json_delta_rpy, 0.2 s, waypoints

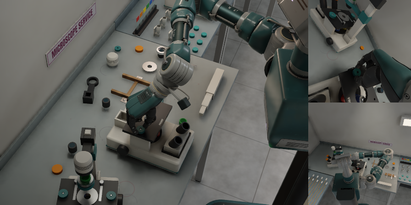R 457 16 153, 1 -1 -100, 89 45 1, 8, tips 11 30 125, 22 61 126, 6 45 69, -10 42 62, -22 41 56. Base. Camera 385 862 1186, 3 -68 -73, -99 -9 5

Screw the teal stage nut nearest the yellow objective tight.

{"arm": {"position": {"x": -0.4, "y": 0.0, "z": -0.1}, "grip": 0.00, "thumb": {"thumb_x": 11.1, "thumb_y": 19.1, "thumb_z": -6.6}, "index": {"index_x": -2.3, "index_y": -18.0, "index_z": -7.1}, "middle": {"middle_x": 0.0, "middle_y": -0.1, "middle_z": -0.7}, "ring": {"ring_x": 0.0, "ring_y": 0.0, "ring_z": -0.3}, "little": {"little_x": 0.3, "little_y": 0.0, "little_z": -0.5}}, "base": {"forward": -0.1, "left": -0.1, "turn_left": 0.0}}
